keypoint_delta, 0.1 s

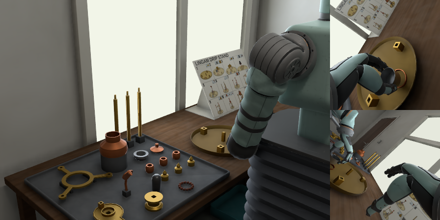R 449 548 1573, -62 78 -12, -77 -63 -14, 81, tips 13 -10 103, 20 89 104, 5 90 105. L 309 648 1360, -1 100 0, 36 0 -93, 36, tips 13 -14 104, 20 -63 105, 5 -63 105. Base. Camera 698, 0 36 93, 100 0 0

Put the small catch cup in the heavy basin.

R500500500t500500500 L503503506496500514507500487t501487498i499507499m500506498 B500500500
